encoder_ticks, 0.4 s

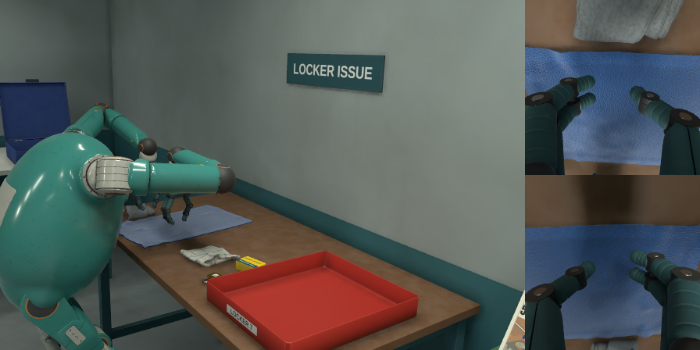R joints 101 35 -68 112 86 -95 -90, 379 12 873, -2 -1 -100, -99 -13 2, 40, tips 0 -29 146, 12 28 147, -12 28 147. L joints 118 84 -100 137 -87 70 83, 350 225 874, -2 1 -100, 99 13 -2, 40, tips 0 29 146, 12 -28 147, -12 -28 147. Torso joints 417. Base. Camera -395 -1654 1472, 55 80 -23, 83 -56 3
3192,2447,1269,3321,3026,968,1026,40,0,-29,146,12,28,147,-12,28,147,3386,3004,907,3612,1062,2850,2991,40,0,29,146,12,-28,147,-12,-28,147,417,0,0,2048

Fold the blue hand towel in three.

3157,2440,1239,3312,2979,995,1016,40,0,-29,146,12,28,147,-12,28,147,3330,2976,889,3597,999,2814,3000,40,0,29,146,12,-28,147,-12,-28,147,417,0,0,2048
